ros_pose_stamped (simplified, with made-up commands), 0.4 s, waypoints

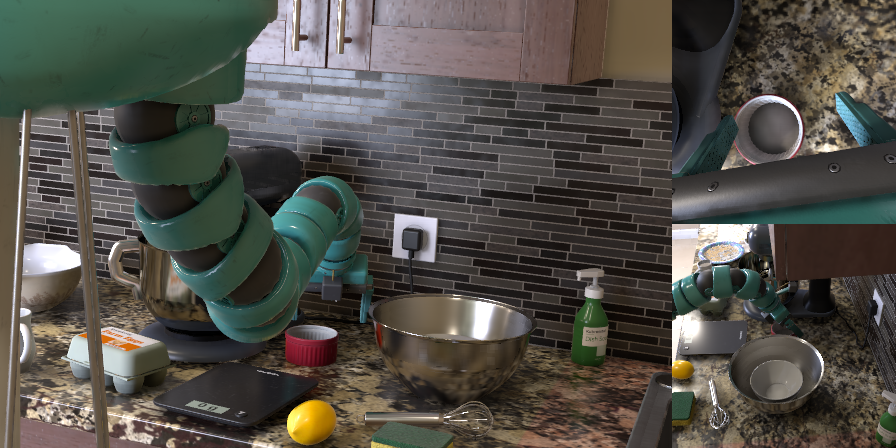R 827 -253 79, 52 9 -85, 17 -98 0, 105. Camera -913 -489 570, 97 13 -19, 14 -99 5
pose: {position: {x: 0.8270, y: -0.2527, z: 0.0793}, orientation: {x: -0.957, y: -0.084, z: -0.276, w: 0.025}}
gripper: {position: 0.1050}

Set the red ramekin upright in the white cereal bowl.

pose: {position: {x: 0.8318, y: -0.2404, z: 0.0535}, orientation: {x: -0.958, y: -0.084, z: -0.274, w: 0.025}}
gripper: {position: 0.1010}
